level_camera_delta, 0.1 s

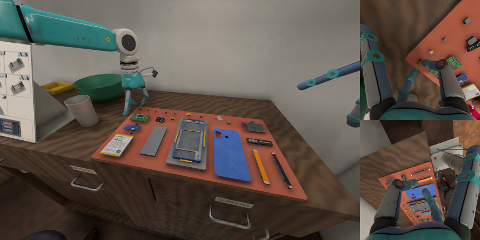R 275 104 144, -1 100 1, -97 0 -26, 16, tips 0 -15 123, 96 0 109, 0 15 123, -96 0 109. L -172 245 440, 0 100 0, 98 0 -20, 16, tips 0 15 123, 96 0 108, 0 -15 123, -93 0 111. Base. Camera 291, 0 60 80, 100 0 0

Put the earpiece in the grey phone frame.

R500500500500500500499t500500500i501500500m500500500r499500500 L500512501500500500501t500500500i500500500m500500500r497500497
